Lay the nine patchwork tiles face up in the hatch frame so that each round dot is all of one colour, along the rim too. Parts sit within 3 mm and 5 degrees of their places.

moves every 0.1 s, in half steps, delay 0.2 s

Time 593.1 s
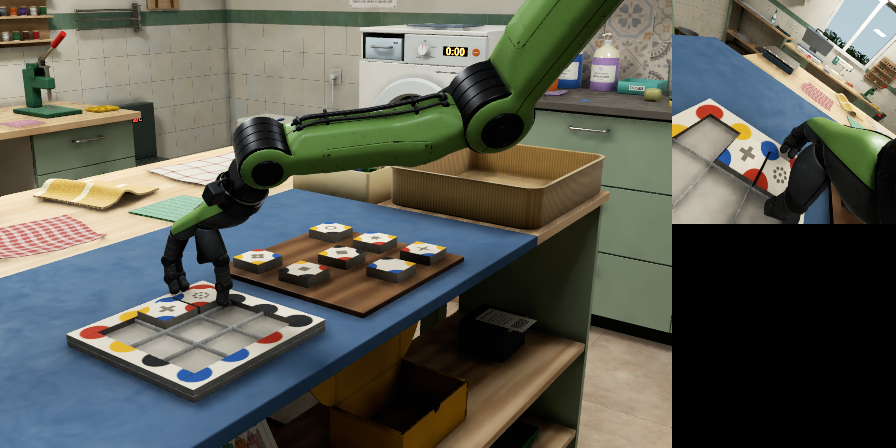C516 R455594484499600497421501561067t515506624i524587625m507587625r490540563e548533482

R501480502503498501500
R501476515505496506500
R506478533508492512500
R511486553509488518500r500500501
R517494570512482523500
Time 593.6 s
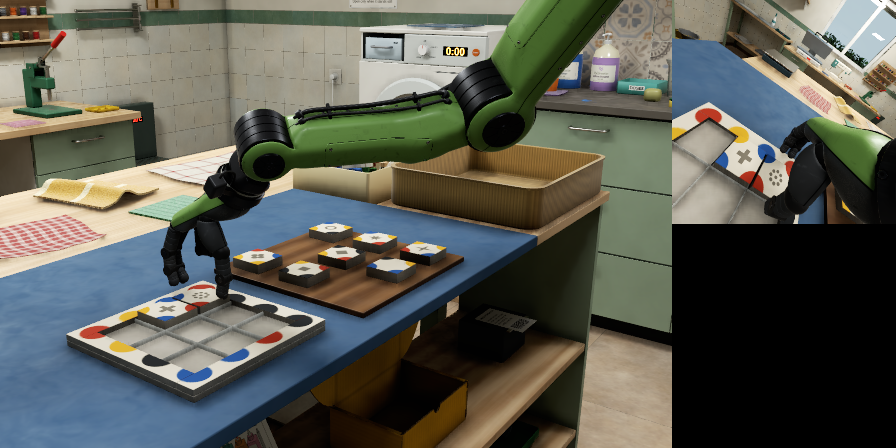C516 R455591485497600499420498560066t515506624i524587625m507587625r490540565e549533485

R526496583513474525500
R538494593513466525500
R561494594513456520500
R581494593510448511500
R599498580504442500500
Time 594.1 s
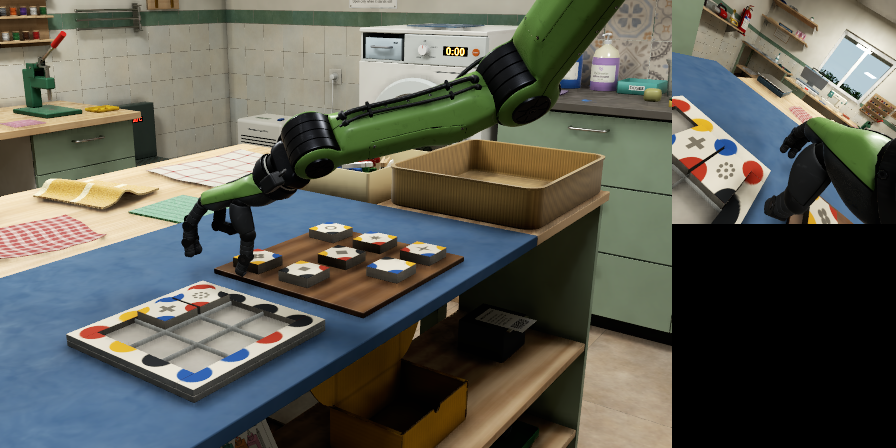C516 R461588506476597507411475539066t515506624i524587625m507587625r490540566e566522510

R607502565500442487500
R614508548495446478500
R610510536493454472500
R591508524494466474500
R565504514495478480500
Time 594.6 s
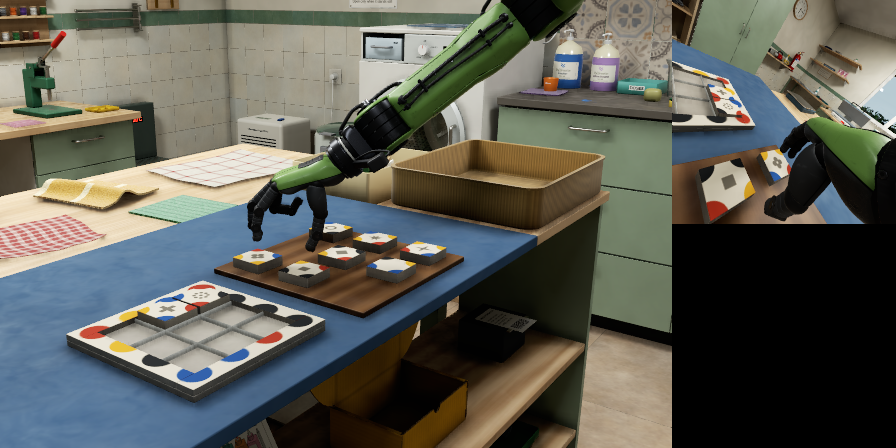C516 R487589524481598497402481492066t515506624i524587625m507588625r490540566e573495530

R537500506497488490500
R514500502500496496500
hold
hold
B500500501
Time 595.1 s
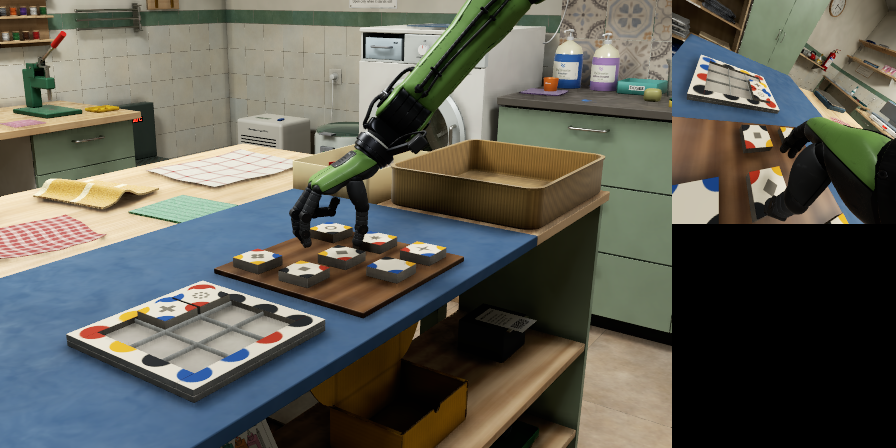C516 R500590526493599493403492478066t515506624i524587625m507588625r490540566e572489532

B503500510
B509500526
R496500497 B515501546
R491500495 B520501561
R491500493 B522501569
